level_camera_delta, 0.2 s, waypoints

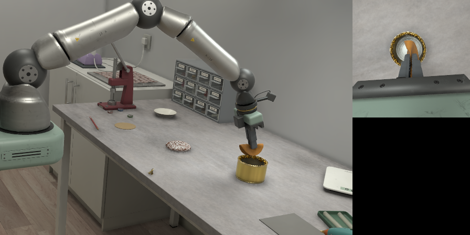R 308 486 1470, 31 94 11, 34 -1 -94, 3. Base. Camera 610, 3 28 96, 99 -12 0

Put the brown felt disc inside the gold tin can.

R513503512501496500499 B500500500
